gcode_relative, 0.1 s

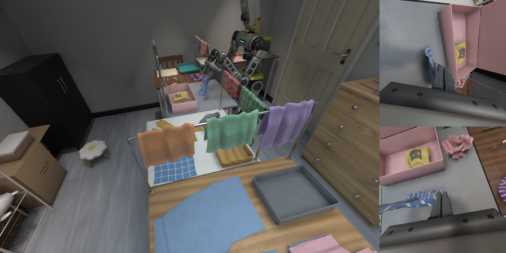R 450 -91 977, 58 0 -82, -1 -100 -1, 2. L 452 101 999, 59 -2 -81, 74 -37 55, 2. Base. Camera 883 1452 1583, -12 -76 -64, -98 21 -6

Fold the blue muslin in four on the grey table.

T1 G91 G1 X-2.2 Y0.1 Z-0.1 A0.0 B0.0 C0.0 S2.9
T2 G91 G1 X-2.1 Y0.2 Z-0.6 A0.0 B0.0 C0.0 S3.0
